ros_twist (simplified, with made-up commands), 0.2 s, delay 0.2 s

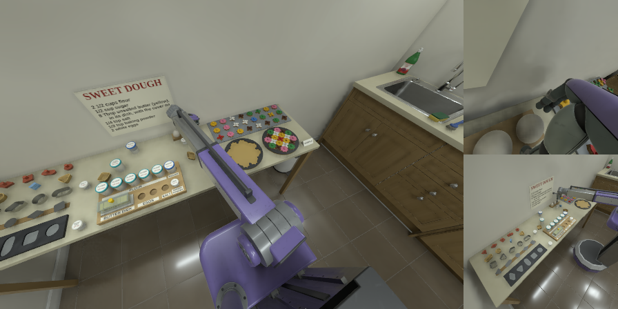R 864 14 60, 0 0 -100, 49 -87 0, 62, tips 16 8 122, 24 82 123, 6 87 123, -9 31 78, -19 32 70. Base. Camera 23 138 811, 53 -27 -80, -45 -89 0

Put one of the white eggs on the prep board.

twist: {linear: {x: 0.000, y: 0.001, z: -0.021}, angular: {x: 0.00, y: 0.00, z: 0.00}}
gripper: {position: 0.040}
thumb: {thumb_x: 0.003, thumb_y: 0.013, thumb_z: 0.000}
index: {index_x: 0.000, index_y: -0.013, index_z: 0.000}
middle: {middle_x: 0.000, middle_y: -0.010, middle_z: 0.000}
ring: {ring_x: 0.000, ring_y: 0.000, ring_z: 0.000}
little: {little_x: 0.000, little_y: 0.000, little_z: 0.000}
cmd_vel: {linear: {x: 0.000, y: 0.000}, angular: {z: 0.00}}
